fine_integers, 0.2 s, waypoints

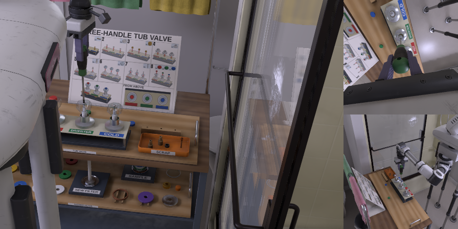R 588 -197 1160, -1 1 -100, -96 29 1, 31. Base. Camera -644 -339 1700, 85 -10 -52, -8 -99 7
58764,-19717,115951,18666,-25180,-189,3075,0,0,0

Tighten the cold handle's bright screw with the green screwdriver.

58764,-19717,115952,18884,-25015,-188,2130,-10,4,0
